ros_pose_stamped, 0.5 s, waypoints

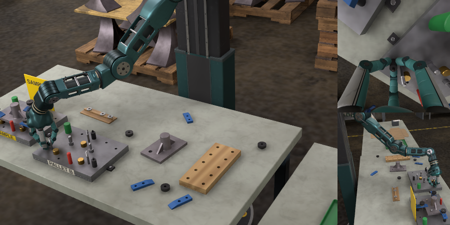R 557 -290 43, 0 0 -100, -24 97 0, 13, tips 0 -15 152, 12 7 152, -13 7 152. Base. Camera 1520 1020 1080, -68 -51 -52, -56 82 -8
pose: {position: {x: 0.5572, y: -0.2903, z: 0.0433}, orientation: {x: 0.120, y: -0.993, z: 0.002, w: 0.000}}
gripper: {position: 0.0127}
thumb: {thumb_x: 0.0000, thumb_y: -0.0149, thumb_z: 0.1516}
index: {index_x: 0.0122, index_y: 0.0070, index_z: 0.1516}
middle: {middle_x: -0.0130, middle_y: 0.0075, middle_z: 0.1518}
base: {forward: 0.0000, left: 0.0000, turn_left: 0.000}

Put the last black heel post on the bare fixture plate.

pose: {position: {x: 0.5573, y: -0.2900, z: 0.0430}, orientation: {x: 0.120, y: -0.993, z: 0.002, w: 0.000}}
gripper: {position: 0.0253}
thumb: {thumb_x: 0.0000, thumb_y: -0.0230, thumb_z: 0.1520}
index: {index_x: 0.0199, index_y: 0.0110, index_z: 0.1520}
middle: {middle_x: -0.0196, middle_y: 0.0114, middle_z: 0.1521}
